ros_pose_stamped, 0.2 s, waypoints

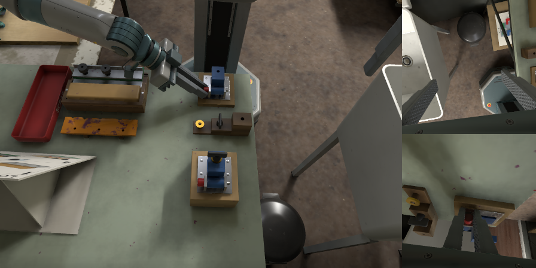R 459 -44 836, -4 71 -70, -100 -6 0, 16. L 572 336 1095, 0 0 -100, 0 -100 0, 128. Base. Camera 938 -28 1451, -48 -1 -88, -9 100 4
right_pose: {position: {x: 0.4586, y: -0.0439, z: 0.8360}, orientation: {x: -0.672, y: 0.632, z: 0.279, w: 0.266}}
right_gripper: {position: 0.0164}
left_pose: {position: {x: 0.5721, y: 0.3359, z: 1.0954}, orientation: {x: 1.000, y: 0.000, z: -0.001, w: 0.000}}
left_gripper: {position: 0.1280}
base: {forward: 0.0000, left: 0.0000, turn_left: 0.000}

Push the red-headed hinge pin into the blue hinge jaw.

right_pose: {position: {x: 0.4588, y: -0.0449, z: 0.8361}, orientation: {x: -0.671, y: 0.631, z: 0.281, w: 0.269}}
right_gripper: {position: 0.0002}
left_pose: {position: {x: 0.5719, y: 0.3363, z: 1.0954}, orientation: {x: 1.000, y: 0.001, z: -0.001, w: 0.000}}
